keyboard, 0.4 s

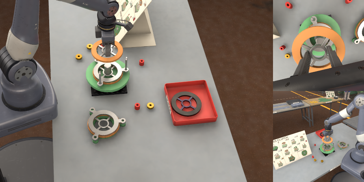R -53 1287 1280, 1 100 0, 14 0 -99, 42. Base. Camera 2277, 4 77 64, 100 -5 0

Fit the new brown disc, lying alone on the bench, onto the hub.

> d2 f51 s4 x10
